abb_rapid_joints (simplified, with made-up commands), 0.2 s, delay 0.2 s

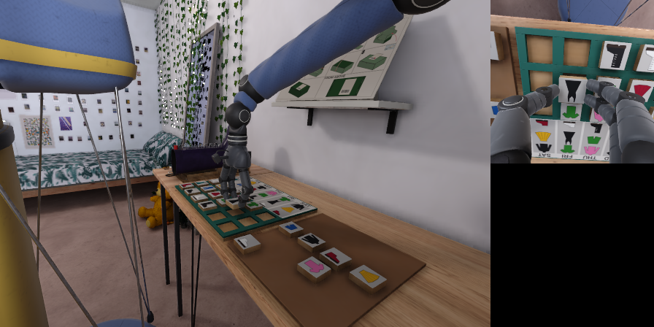R joints 73 44 -117 129 -66 -33 90, 431 -202 802, 0 0 -100, 16 99 0, 44, tips 0 -34 176, 15 33 178, -15 33 178. Torso joints 851. Camera -16 -719 1083, 66 71 -23, 74 -68 4
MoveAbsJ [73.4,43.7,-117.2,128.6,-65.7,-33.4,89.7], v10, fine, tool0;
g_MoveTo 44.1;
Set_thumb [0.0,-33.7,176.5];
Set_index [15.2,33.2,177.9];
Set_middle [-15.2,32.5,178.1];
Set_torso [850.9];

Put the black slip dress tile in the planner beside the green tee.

MoveAbsJ [72.4,43.4,-117.2,127.3,-64.6,-34.0,88.4], v30, fine, tool0;
g_MoveTo 29.1;
Set_thumb [0.0,-12.1,169.7];
Set_index [15.2,15.4,173.1];
Set_middle [-15.2,14.8,173.3];
